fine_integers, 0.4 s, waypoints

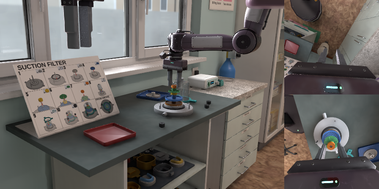R 448 -368 137, 0 1 -100, 94 -34 0, 38. L 401 496 398, 0 0 -100, 0 100 0, 30. Base. Camera 97 959 438, 35 -90 -25, -93 -36 1
44757,-36781,13717,-25644,-18053,-87,3792,40059,49625,39773,-28,-31403,4,3031,0,0,0

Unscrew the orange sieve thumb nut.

44711,-36733,13651,-30922,-5372,-10,3792,40093,49629,39756,-28,-31400,7,3031,-7,-19,-1
